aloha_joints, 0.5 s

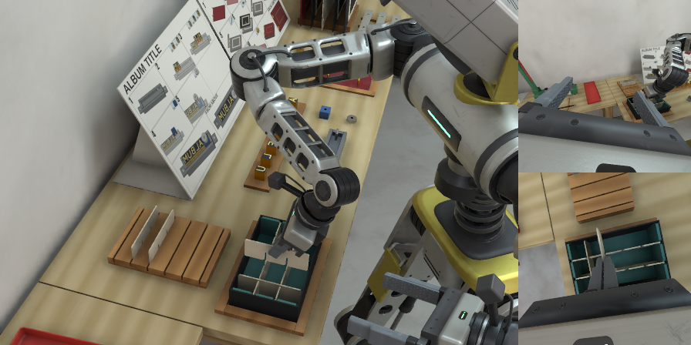R joints 82 14 -104 118 -121 101 140, 359 -54 97, 37 -26 -89, -56 -83 1, 1. L joints 6 29 47 132 -78 88 -40, 356 286 356, 67 -73 -14, -74 -62 -28, 110. Torso joints 450. Base. Camera 687 748 1051, -25 -71 -66, -95 31 4
[0.103, 0.510, 0.827, 2.310, -1.368, 1.532, -0.697, 1.00, 1.437, 0.250, -1.816, 2.057, -2.113, 1.754, 2.443, 0.01, 0.450, 0.000, 0.000, 0.000]

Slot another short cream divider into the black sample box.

[0.104, 0.510, 0.827, 2.310, -1.369, 1.532, -0.697, 1.00, 1.408, 0.236, -1.847, 2.035, -2.156, 1.738, 2.455, 0.00, 0.451, 0.000, 0.000, 0.000]
